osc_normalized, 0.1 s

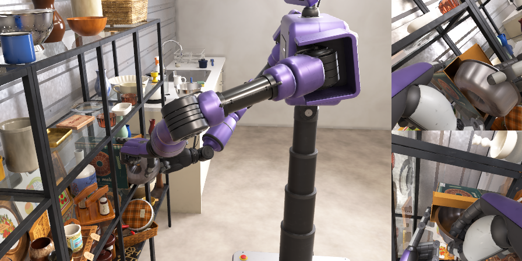R 752 -30 169, 31 89 34, 93 -19 -33, 0, tips 27 72 216, 41 99 219, 11 94 216, -17 73 99, -38 72 90. L 812 85 154, 34 -21 -92, -79 48 -39, 108, tips 59 -31 218, 48 -258 161, 9 -71 112, -17 -66 102, -39 -65 95. Camera 267 1652 983, 14 -92 -36, -99 -15 -2

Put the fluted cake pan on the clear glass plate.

[-0.104, -0.004, 0.002, 0.000, 0.000, 0.000, 1.00, -0.007, 0.001, 0.003, 0.000, 0.000, 0.000, 0.000, 0.000, 0.000, -0.004, 0.014, -0.009, -0.006, 0.008, -0.006, 0.000, 0.000, 0.000, 0.000, 0.000, 0.000, -0.30, 0.000, 0.000, 0.000, 0.000, 0.000, 0.000, 0.000, 0.000, 0.000, 0.000, 0.000, 0.000, 0.000, 0.000, 0.000]
